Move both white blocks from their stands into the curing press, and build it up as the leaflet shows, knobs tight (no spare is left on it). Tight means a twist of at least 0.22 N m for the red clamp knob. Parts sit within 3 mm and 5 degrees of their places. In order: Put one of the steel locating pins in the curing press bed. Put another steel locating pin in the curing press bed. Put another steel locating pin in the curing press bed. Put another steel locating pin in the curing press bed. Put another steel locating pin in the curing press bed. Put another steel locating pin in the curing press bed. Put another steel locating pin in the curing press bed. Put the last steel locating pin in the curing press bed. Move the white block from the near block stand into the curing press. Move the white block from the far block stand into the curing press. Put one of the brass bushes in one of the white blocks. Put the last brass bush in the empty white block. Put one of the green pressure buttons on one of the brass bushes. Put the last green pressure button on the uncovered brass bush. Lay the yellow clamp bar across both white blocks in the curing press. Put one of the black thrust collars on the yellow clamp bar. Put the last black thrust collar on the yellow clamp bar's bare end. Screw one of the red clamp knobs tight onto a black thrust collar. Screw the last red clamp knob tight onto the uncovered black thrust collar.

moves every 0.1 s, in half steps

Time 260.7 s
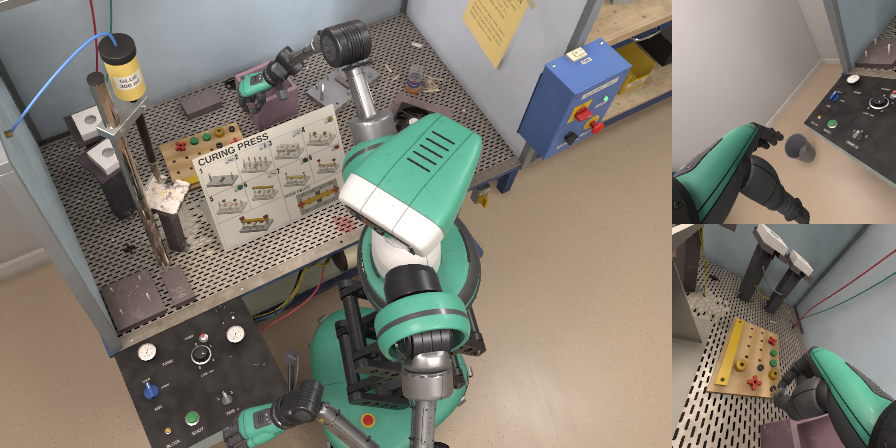C559 R450899579494600500400494498000t515538624i516557625m507545563r490542556l478542551e514790540 L470876342499600500598501518096t515512623i521394624m504394625r487393622l472396602e557880320

R571492546500540500500
R571496546500540500500
R571498543502540499500e530488496
R571502543500540497500e529490497
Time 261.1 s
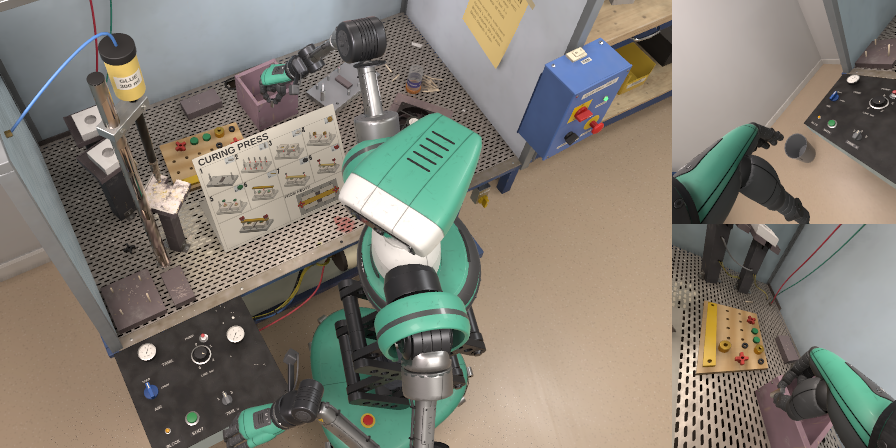C559 R464897588494600501404494526000t515538624i516557625m507545563r490542556l478542551e523787539 L470876342499600500598501518096t515512623i521394624m504394625r487393622l472396602e557880320

R571504543499540498500e532494502
R571508546500540500500e538500508
R571512546502540499500e539504510
R571516546502542499500e537506511
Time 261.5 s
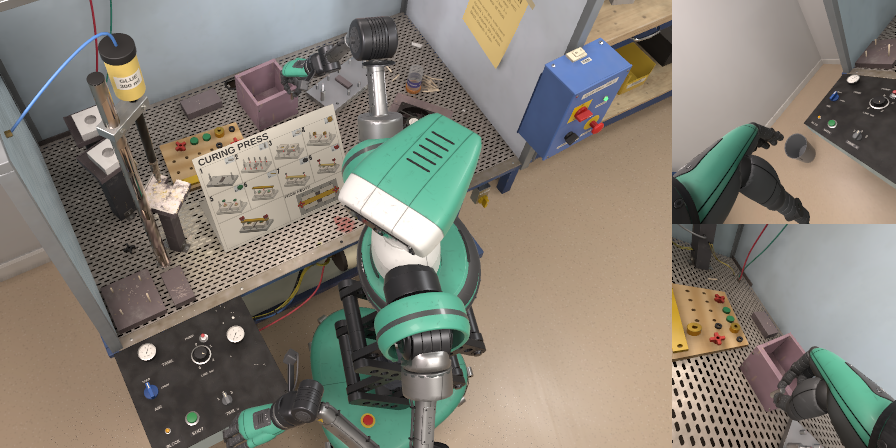C559 R480899599495600502417495555000t515538624i516557625m507545563r490542556l478542551e530787541 L470876342499600500598501518096t515512623i521394624m504394625r487393622l472396602e557880320

R571518543500542500500
R571522543500540500500
R571526543502540499500
R569532544502540499500e446518510
